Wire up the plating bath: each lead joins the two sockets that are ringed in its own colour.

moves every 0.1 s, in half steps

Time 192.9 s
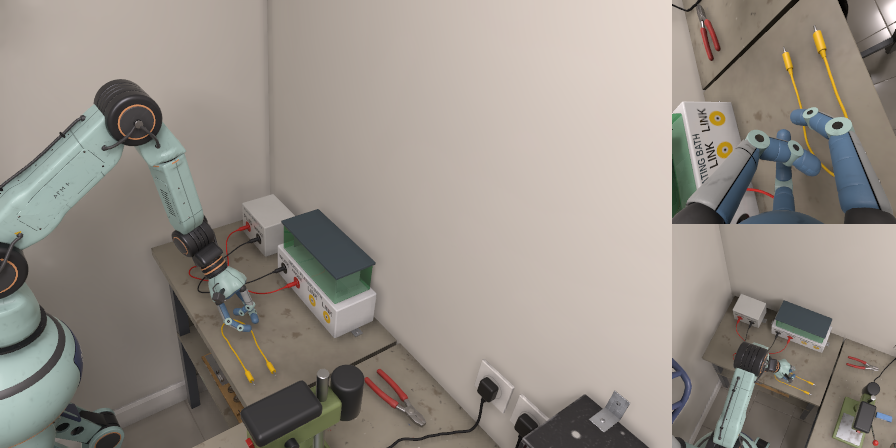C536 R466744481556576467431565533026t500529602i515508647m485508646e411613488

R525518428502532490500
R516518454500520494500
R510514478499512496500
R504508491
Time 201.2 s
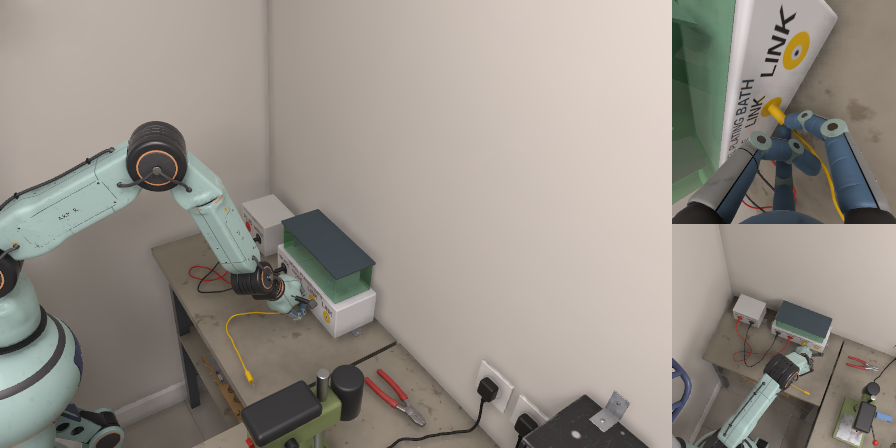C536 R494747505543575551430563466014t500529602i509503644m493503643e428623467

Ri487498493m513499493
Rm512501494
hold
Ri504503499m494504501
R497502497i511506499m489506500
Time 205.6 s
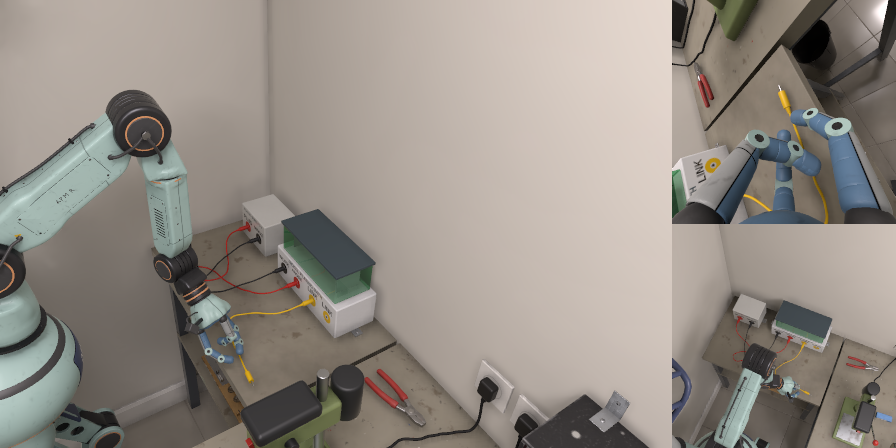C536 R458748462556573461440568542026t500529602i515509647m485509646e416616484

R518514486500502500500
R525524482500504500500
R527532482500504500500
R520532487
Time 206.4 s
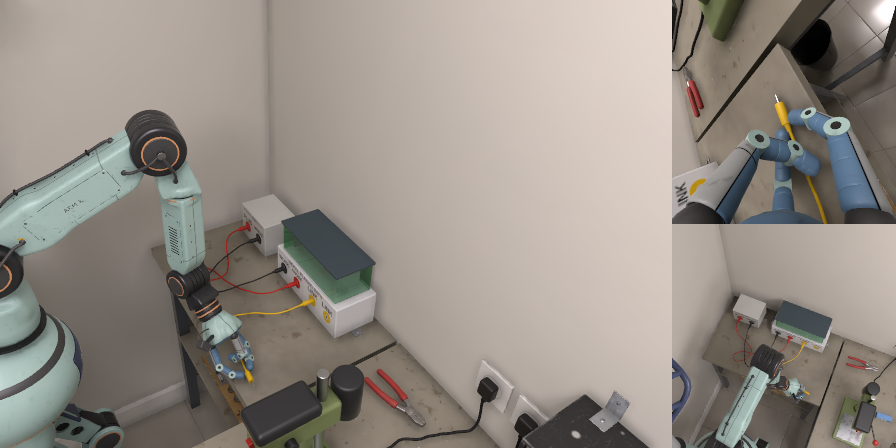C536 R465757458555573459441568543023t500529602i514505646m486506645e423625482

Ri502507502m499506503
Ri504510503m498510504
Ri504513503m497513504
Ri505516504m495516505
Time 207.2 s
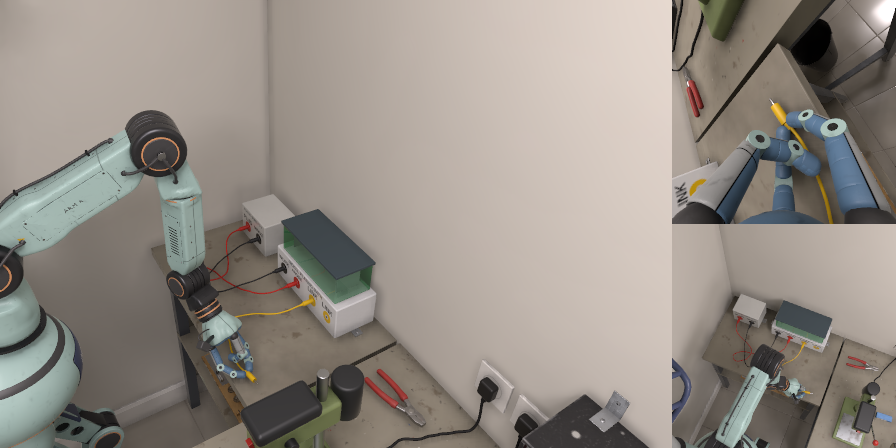C536 R465757458555573459442568543018t500529602i511505645m490505646e424625482

R500502500i486495490m515495490
hold
hold
hold
hold
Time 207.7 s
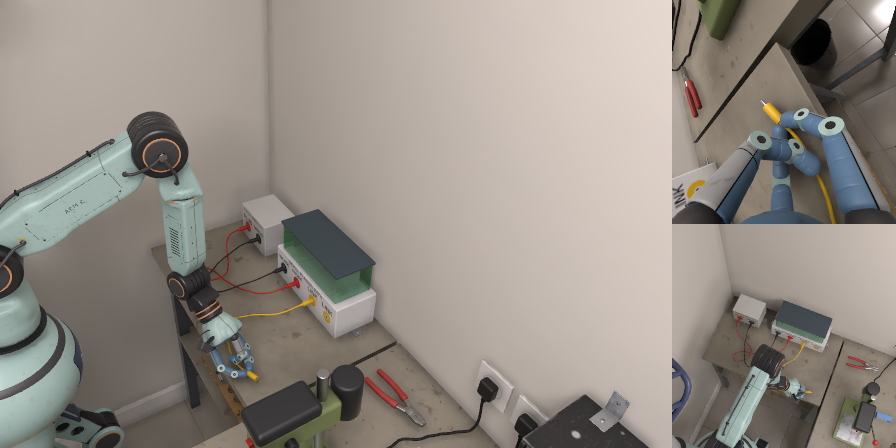C536 R465757458555573459441568544014t500529602i509499642m492499642e424625482

hold
hold
R502488500
R505474503500500498500
R515458514502496500500
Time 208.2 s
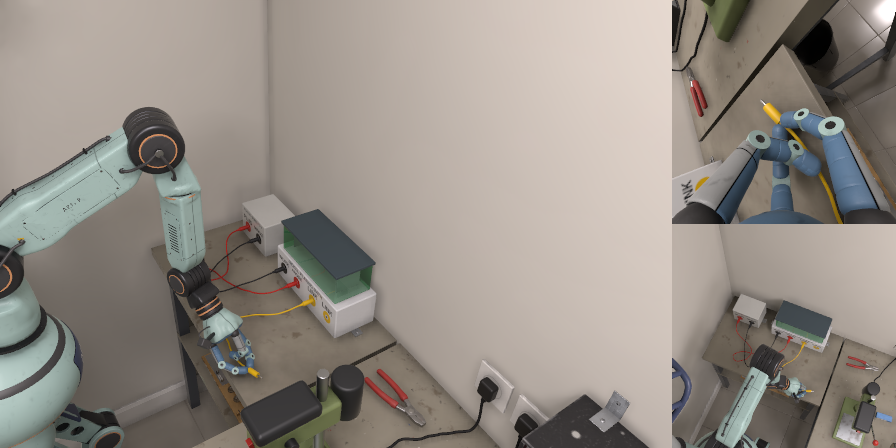C536 R465754459555573460441568544014t500529602i509499642m492499642e422623482

R529450524501490504500
R540456531498484514500
R547468535498478524500
R547478533501472527500
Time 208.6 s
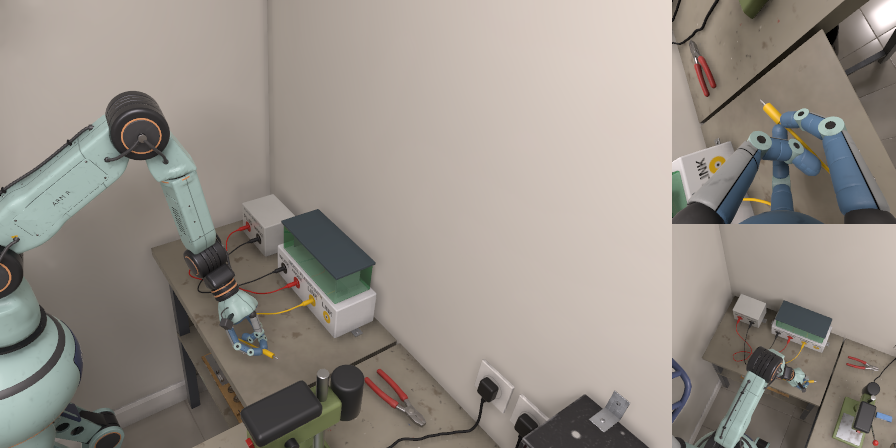C536 R474745466551579466428560534014t500529602i509499642m492499642e418614478

R545486532506468526500
R544492532508464525500
R540496529509462521500
R539498526512460518500
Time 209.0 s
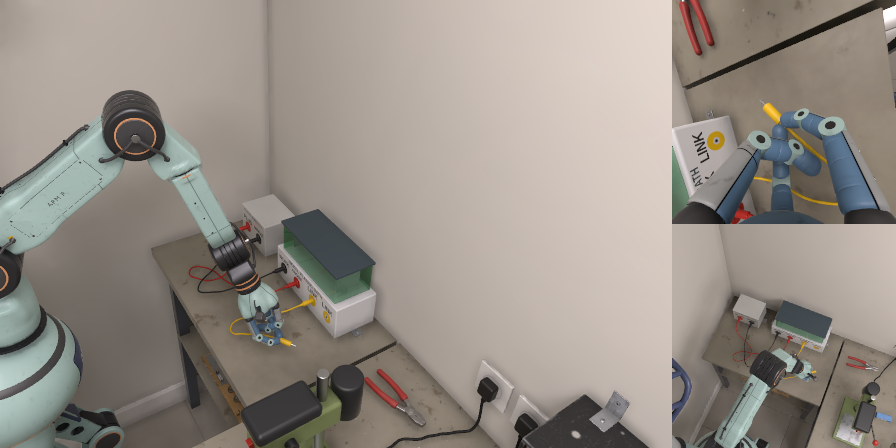C536 R483744473543589484412545516014t500529602i509499642m492499642e418611473

R537502526513456514500
R535504523515454508500
R529506522514454502500
R526508519513456497500
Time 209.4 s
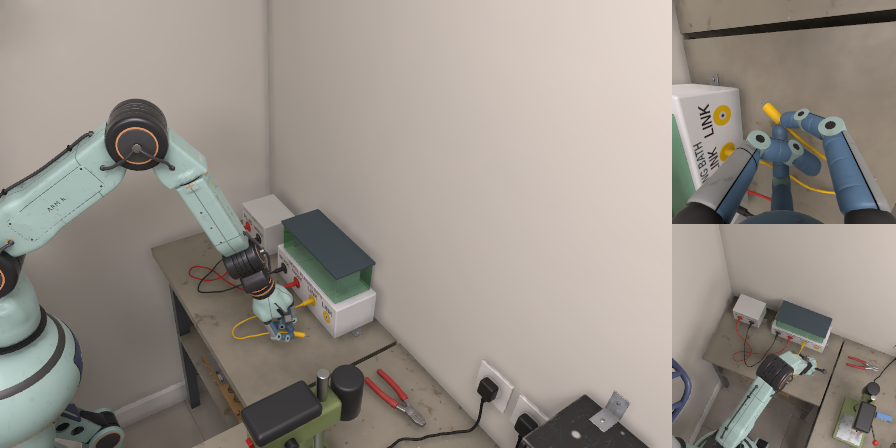C536 R490745479540591506409541490014t500529602i509499642m492499642e421613467

R524508519512458493500
R525508517512458486500
R525510517512454478500
R521512516508454475500
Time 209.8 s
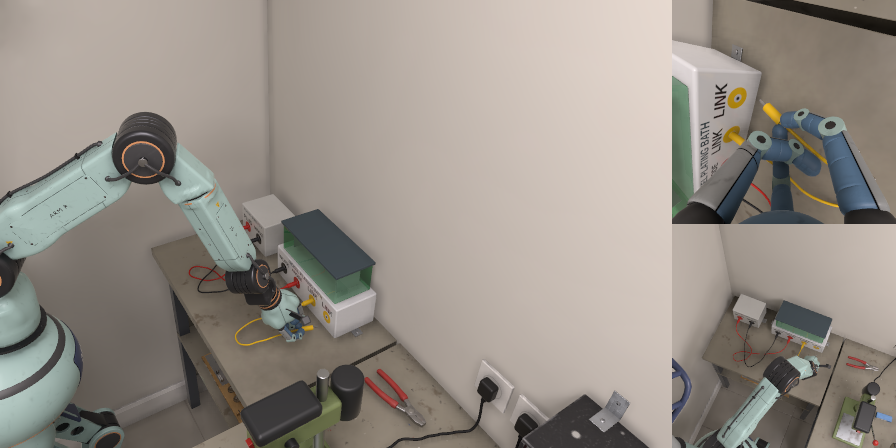C536 R495747483545585527422552466014t500529602i509499642m492499642e425617463

R517512513504460474500
R514508512502472478500
R512504509502484486500
R509504506500492492500
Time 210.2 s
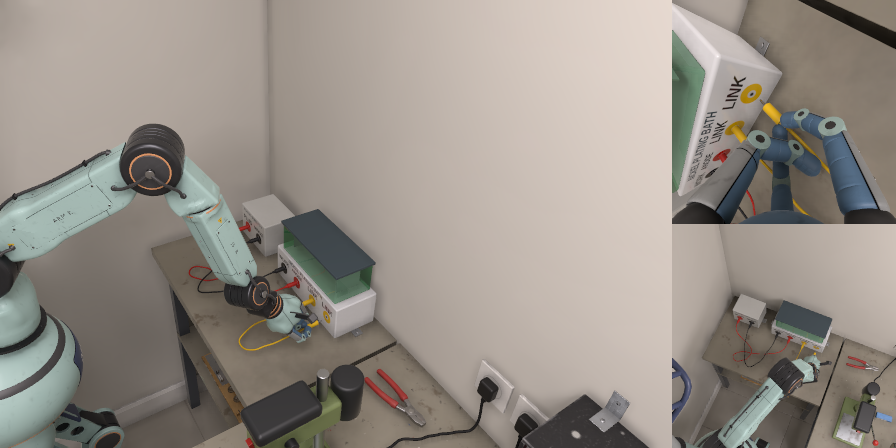C536 R498748486550578537437562454014t500529602i509499642m492499642e429621461

hold
hold
hold
hold
R504498509500504502500
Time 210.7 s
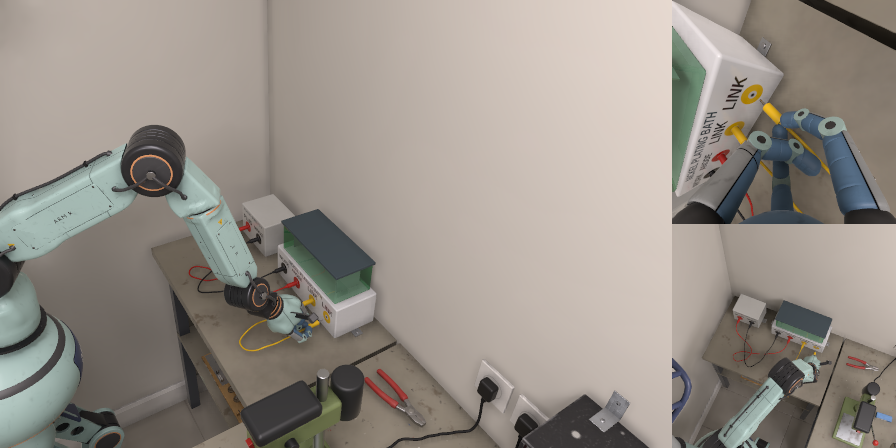C536 R498749486551578537438563453014t500529602i509499642m492499642e429622461

R506496516499506504500
R509496515
R508500508
R509500506
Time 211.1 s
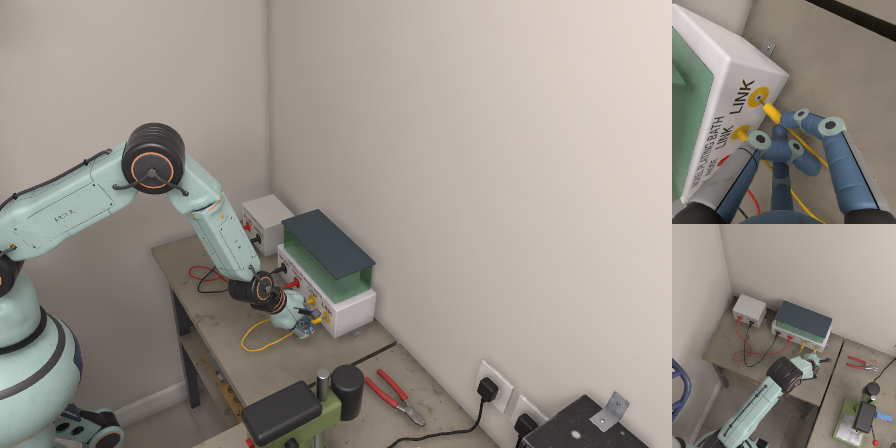C536 R500748489550579535435561455014t500529602i509499642m492499642e429622463

R509500506
R507500504
R505500503
hold
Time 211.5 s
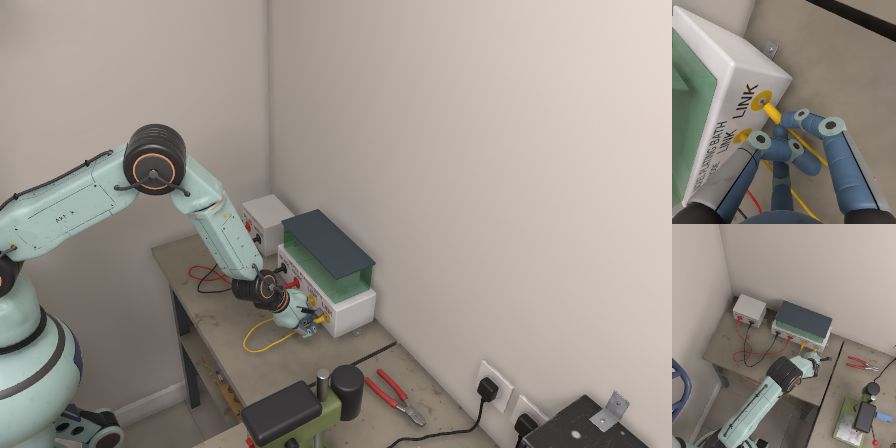C536 R501748490550579535435561455014t500529602i509500642m493499642e429622463

hold
hold
R507500504
R513500507
R516498510
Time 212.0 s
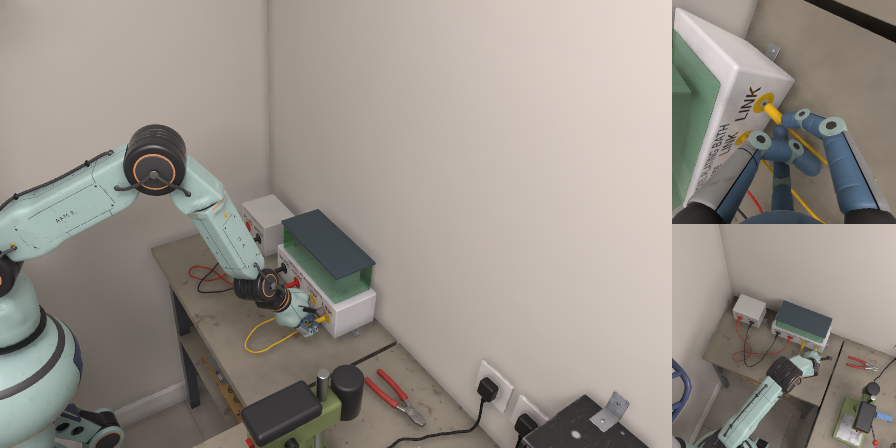C536 R503748490550579535435561455014t500529602i509500642m493500642e429623464

R515496512
R517494513
R519496513
R519496513
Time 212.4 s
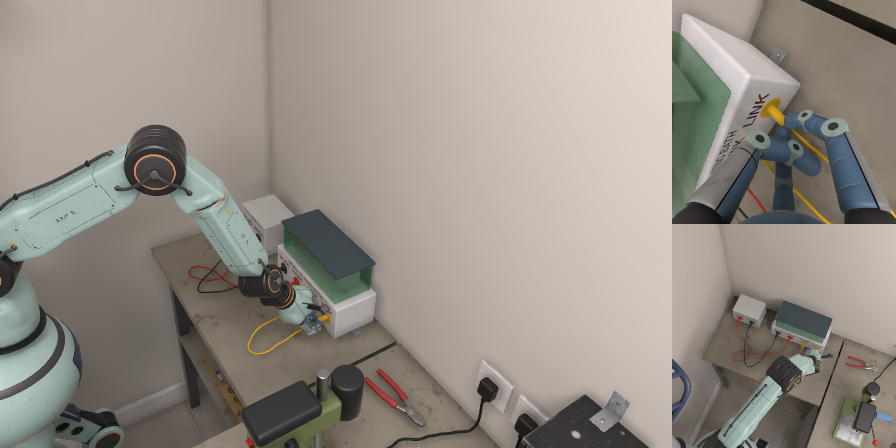C536 R505747491550579535435561455015t500529602i509504643m493504643e429623464

R521494514
R519496513500500498500
hold
R507504506
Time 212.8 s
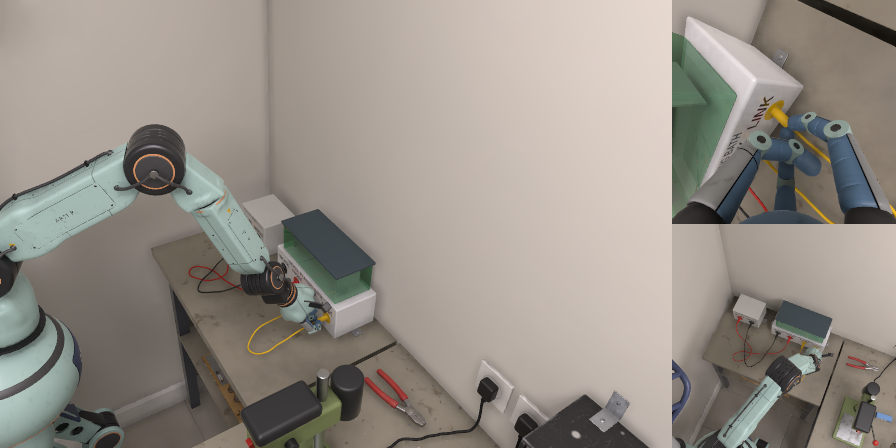C536 R505746492550580535435561455019t500529602i509509643m492508644e429623465

R500508500
R491510496
R485510492
R489508493
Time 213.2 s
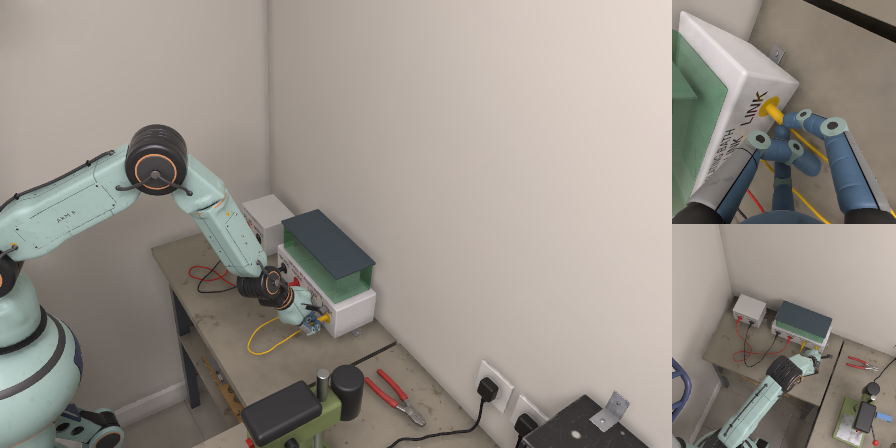C536 R504748491550579535435561455014t500529602i509501642m493500642e429623464

hold
Ri486500493m515497491
Rm516496489
Ri505504500m497502500
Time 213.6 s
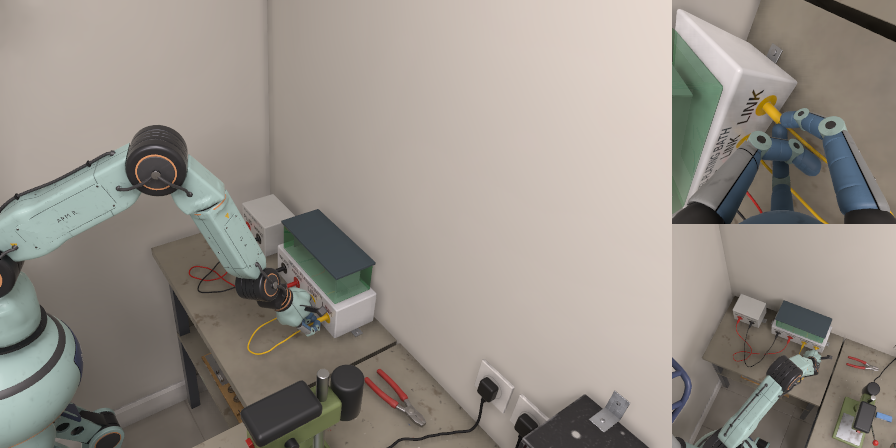C536 R503748491551579535436562455014t500529602i509499642m493498642e429623464

Ri511506499m487508502
Ri510507499m488508501
Ri511507501m486510503
Ri502504504m497505503
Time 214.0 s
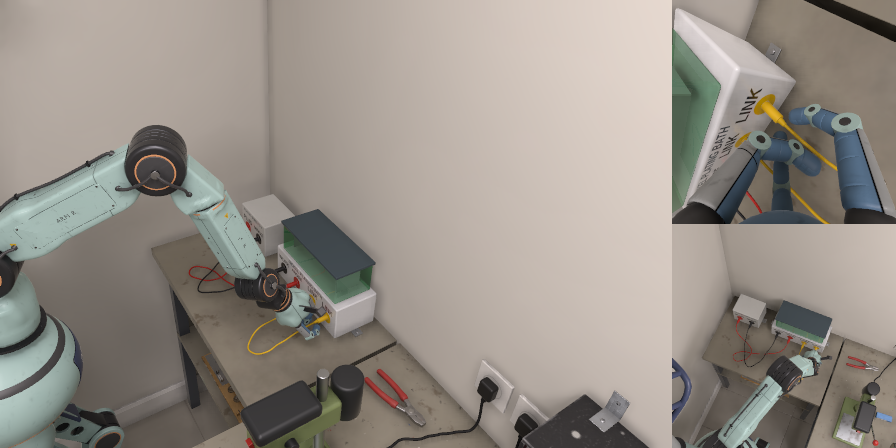C536 R503748490550579535435561455030t500529602i519505641m481506643e429623464

Ri497502505m502503503
Ri494501504m505500502
Rm504500501
Rm503500500
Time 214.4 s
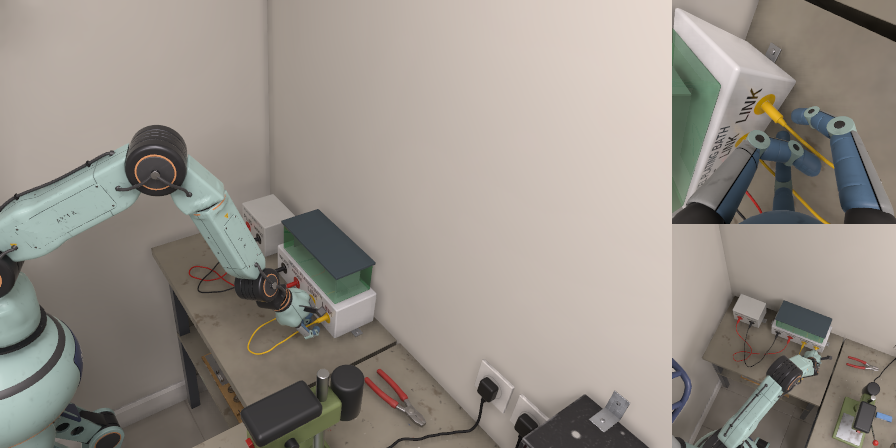C536 R503748490550579535435561455028t500529602i516508646m483509647e429623464

Rm502500500
hold
hold
R495486497
R489470493
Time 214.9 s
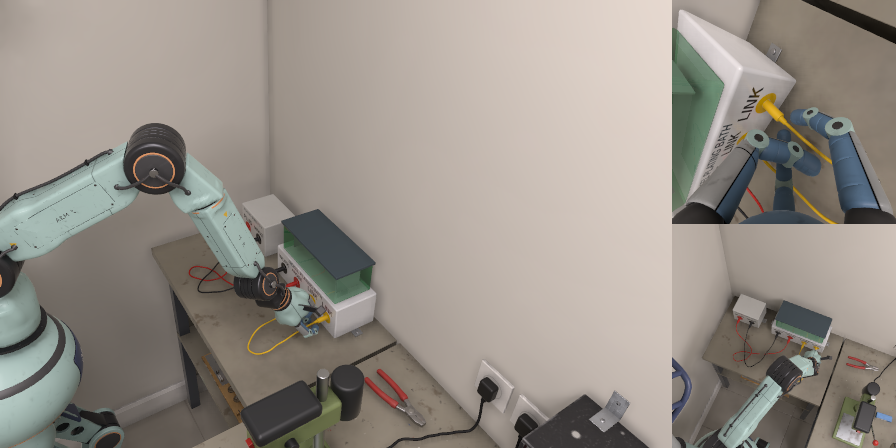C536 R503747490550579535435561455026t500529602i515508647m485509647e429622464

R478444488
R465424485
R448418487
R434424491
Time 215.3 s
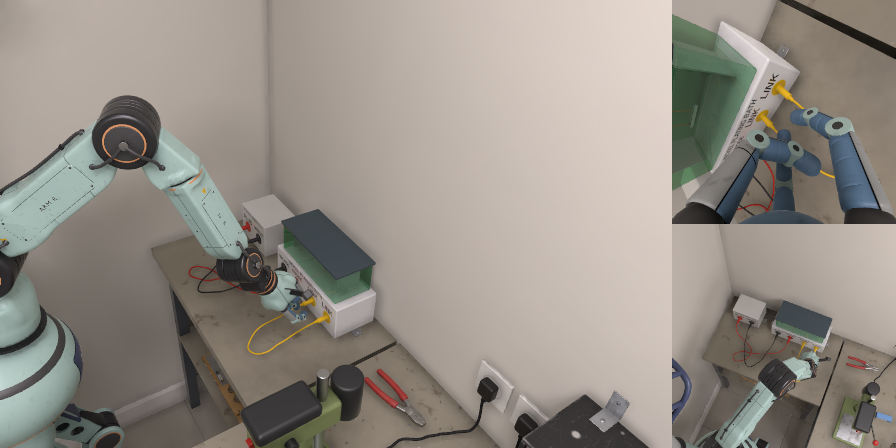C536 R493730487551579535436562455026t500529602i515508647m485509647e419609461

R423436503
R420448513
R425460518
R440472518
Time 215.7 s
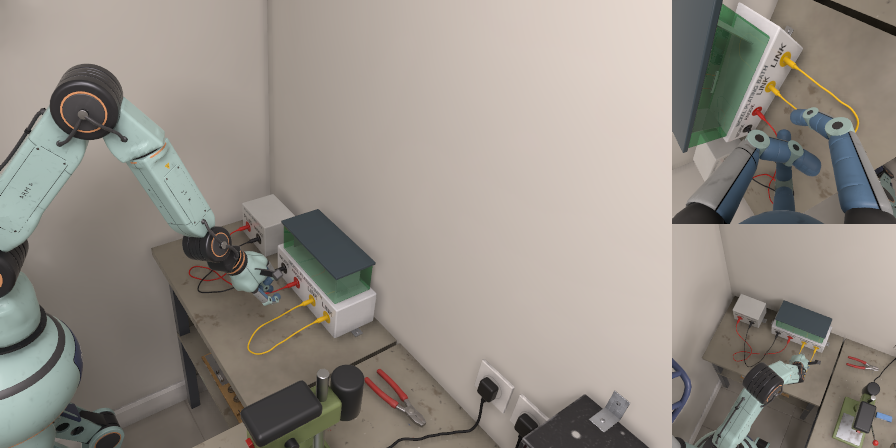C536 R477720489551579535436562455026t500529602i515508647m485509647e405596461

R459484514
R477492511
R488496505
hold
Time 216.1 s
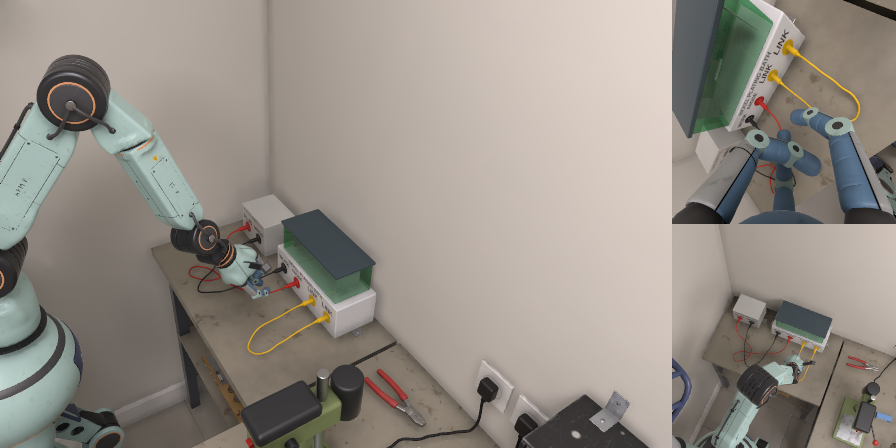C536 R472718491551579535435562455026t500529602i515508647m485509647e400592462

hold
hold
Rt500488521i502502500m498501500
Rt500454541i512508500m488507500
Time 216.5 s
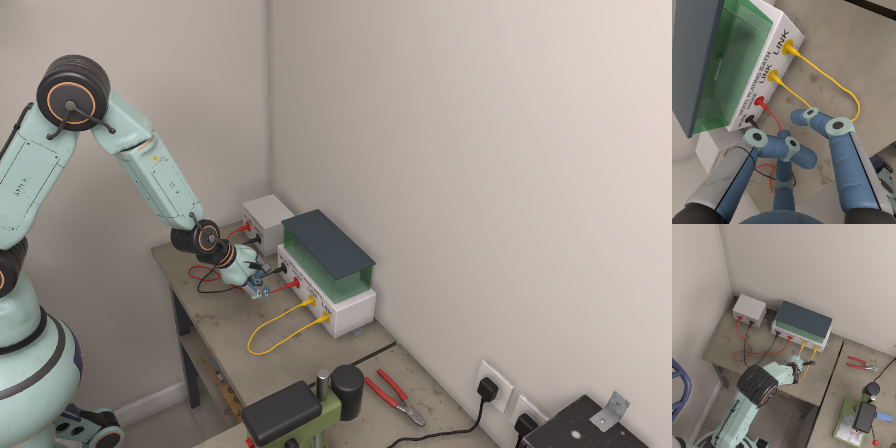C536 R472718491550579535435561455025t500526608i516509647m485509647e400592462

Rt500434539i522513500m478513500
Rt500434521i528516500m472516500
Rt500453506i533519500m467519500
Rt500459501i534520500m466520500
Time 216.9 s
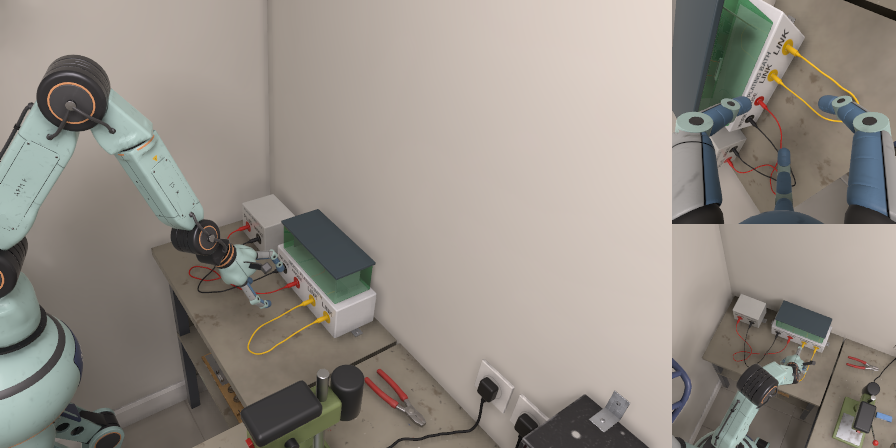C536 R473718491550579535435561455098t500445648i551529648m450529648e400592462

Rt500468499i525515499m474515499
Rt500478498
Rt500492499i506503499
Rt500500501
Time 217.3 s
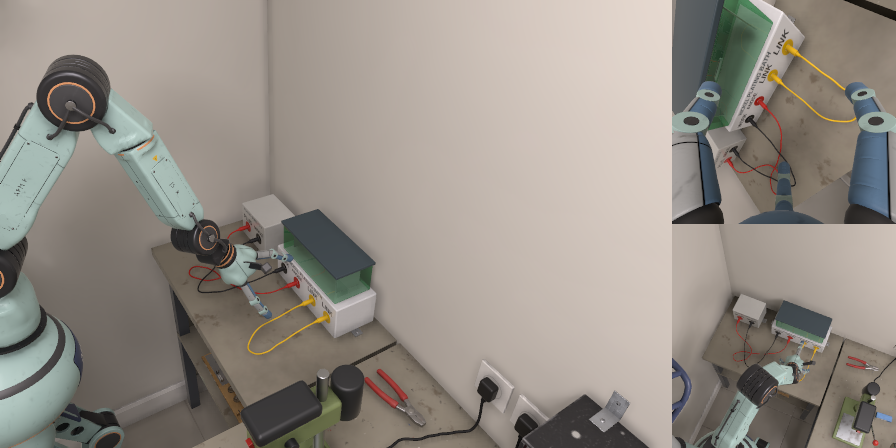C536 R473718491550579535435561455142t500418647i571541647m430540647e400592462

Rt500499500
Rt500499500
hold
Rt500501500
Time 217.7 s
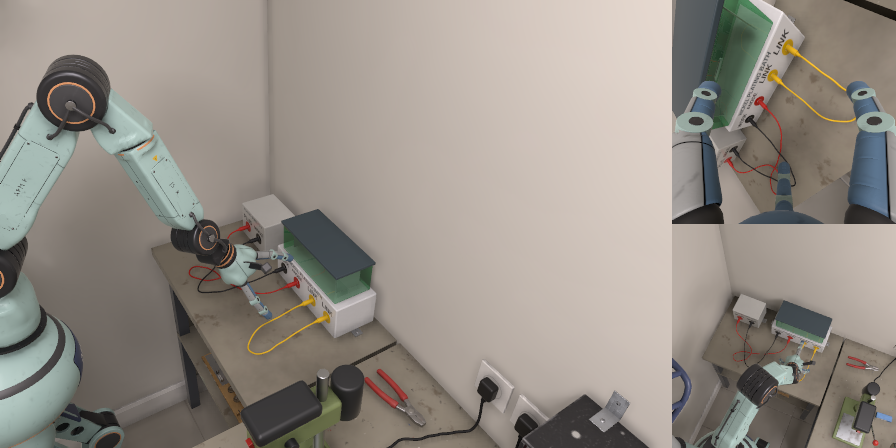C536 R473718491550579535435561455142t500417647i571541647m430541647e400592462

hold
hold
hold
hold
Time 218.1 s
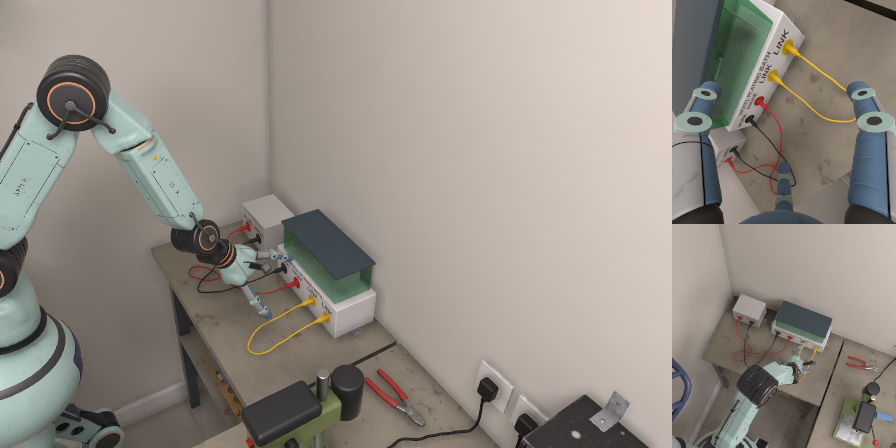C536 R473718491550579535435561455142t500418647i571541647m430541647e400592462

done
